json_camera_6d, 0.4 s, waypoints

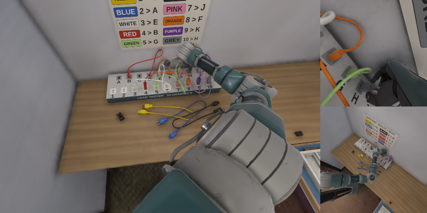R 171 -234 861, 43 43 79, -13 -84 53, 14, tips 15 26 124, 15 67 125, 7 43 74, -10 40 66, -22 39 59. Base. Head -45 57. Camera 692, 0 -54 -84
{"arm": {"position": [0.171, -0.234, 0.861], "rotation": [-0.894, 0.326, 0.307, -0.126, -0.840, 0.527], "gripper": 0.014, "thumb": [0.015, 0.026, 0.124], "index": [0.015, 0.067, 0.125], "middle": [0.007, 0.043, 0.074], "ring": [-0.010, 0.040, 0.066], "little": [-0.022, 0.039, 0.059]}, "base": [0.000, 0.000, 0.000], "head": [-0.783, 1.001]}

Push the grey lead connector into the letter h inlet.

{"arm": {"position": [0.171, -0.232, 0.861], "rotation": [-0.894, 0.325, 0.308, -0.125, -0.841, 0.526], "gripper": 0.007, "thumb": [0.015, 0.030, 0.124], "index": [0.015, 0.062, 0.125], "middle": [0.007, 0.043, 0.074], "ring": [-0.010, 0.040, 0.065], "little": [-0.021, 0.040, 0.059]}, "base": [0.000, 0.000, -0.001], "head": [-0.782, 1.001]}
